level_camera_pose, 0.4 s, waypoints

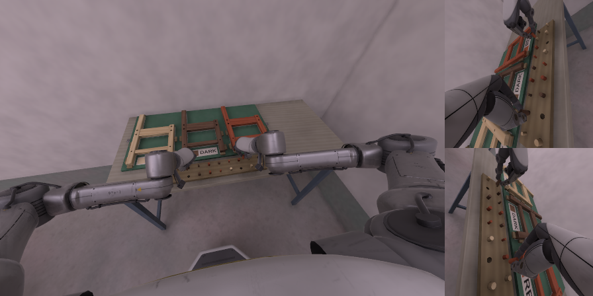R 102 564 430, 17 95 27, -84 0 54, 0, tips 17 39 135, 18 61 136, 7 48 68, -11 46 60. L -164 570 369, -26 95 19, -59 0 -81, 0, tips 17 -39 134, 17 -62 135, 7 -49 68, -11 -47 60. Base. Camera 638, 0 76 64, 100 0 0
R526641357517595527416500554000t500500500i500500500m500500500r500500500 L459642342474595519441500419000t500500500i500500500m500500500r500500500 B500500500

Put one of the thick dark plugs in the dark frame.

R536639394523595522431500573000t501510497i501490497 L450639374472595515453500412000t501491497i501508498m500501500r500501500
